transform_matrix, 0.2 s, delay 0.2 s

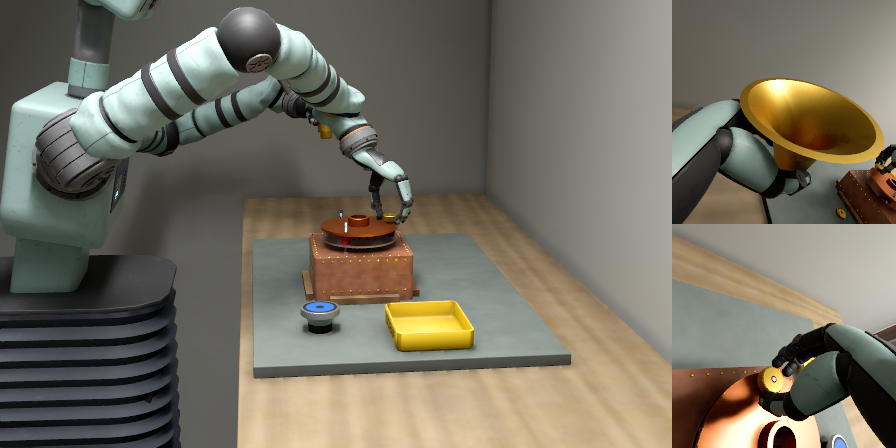R 569 -125 983, 0 0 -100, 70 -72 0, 28, tips 13 21 104, 21 61 105, 5 62 105. L 498 304 1078, 0 -95 -31, -100 0 0, 28, tips 13 -18 104, 20 -58 105, 6 -59 105. Base. Camera 350 -1661 1363, 8 97 -25, 100 -9 -1
right matrix: 0.716 0.698 0.003 0.569 0.698 -0.716 0.000 -0.125 0.002 0.002 -1.000 0.983; gripper: 0.028; thumb: 0.013 0.021 0.104; index: 0.021 0.061 0.105; middle: 0.005 0.062 0.105
left matrix: -0.003 -1.000 0.003 0.498 -0.309 -0.002 -0.951 0.304 0.951 -0.004 -0.309 1.078; gripper: 0.028; thumb: 0.013 -0.018 0.104; index: 0.020 -0.058 0.105; middle: 0.006 -0.059 0.105
base: 0.000 0.000 0.000

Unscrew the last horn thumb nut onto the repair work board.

right matrix: 0.987 -0.162 0.000 0.569 -0.162 -0.987 -0.002 -0.123 0.000 0.002 -1.000 0.982; gripper: 0.026; thumb: 0.014 0.022 0.104; index: 0.021 0.060 0.105; middle: 0.005 0.061 0.105
left matrix: -0.003 -1.000 0.002 0.498 -0.310 -0.001 -0.951 0.304 0.951 -0.003 -0.310 1.079; gripper: 0.013; thumb: 0.015 -0.032 0.101; index: 0.020 -0.051 0.104; middle: 0.005 -0.054 0.103
base: 0.000 0.000 0.001
